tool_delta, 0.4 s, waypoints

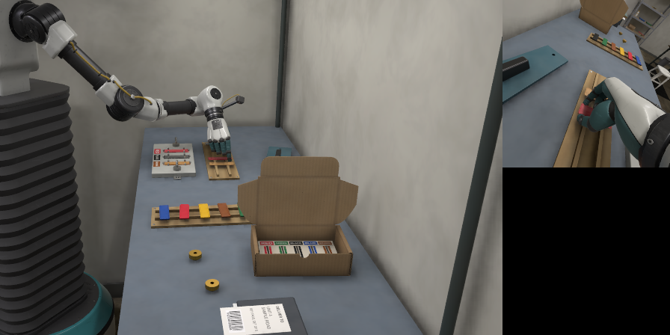R -56 628 1664, 24 97 0, 11 -3 -99, 12, tips 15 27 124, 15 64 125, 6 44 68, -9 40 61, -21 40 55. Base. Camera 652, 1 37 93, 100 -3 0

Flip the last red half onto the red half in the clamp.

R515499488500516498488t500507499i501494499m500500496r500501497l500501498 B500500500
